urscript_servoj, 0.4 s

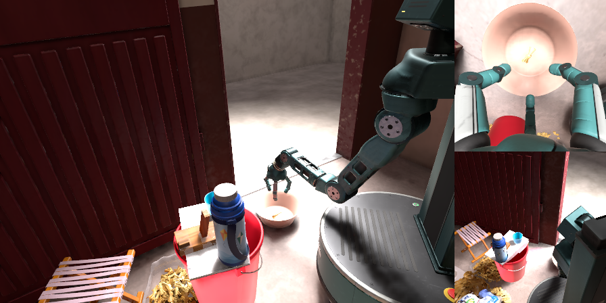R joints 38 20 84 6 -65 170, 468 -292 158, 0 0 -100, -87 49 0, 75, tips 0 -46 152, 39 23 153, -39 23 153. Torso joints 30. Camera 291 795 979, 32 -83 -46, -95 -31 -9
servoj([0.6685, 0.3574, 1.4662, 0.1110, -1.1296, 2.9735])
rq_move(126)
set_thumb([0.000, -0.046, 0.152])
set_index([0.039, 0.023, 0.153])
set_middle([-0.039, 0.023, 0.153])
set_torso([0.030])

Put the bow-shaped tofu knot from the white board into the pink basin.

servoj([0.6672, 0.3744, 1.5291, 0.1060, -1.2142, 2.9849])
rq_move(99)
set_thumb([0.000, -0.054, 0.152])
set_index([0.046, 0.027, 0.152])
set_middle([-0.047, 0.027, 0.152])
